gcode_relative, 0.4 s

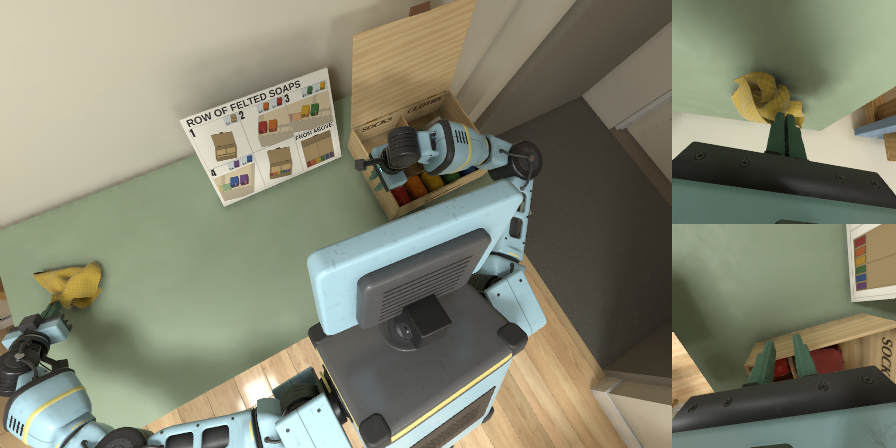R 477 -194 986, 6 7 -100, 100 -8 6, 25. L 585 706 886, 70 -12 -70, 19 98 3, 2. Base. Camera 222 185 1868, 21 -23 -95, -49 -87 10

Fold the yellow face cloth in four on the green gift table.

T2 G91 G1 X-2.4 Y-10.7 Z77.3 A6.6 B4.5 C-2.2 S3.4
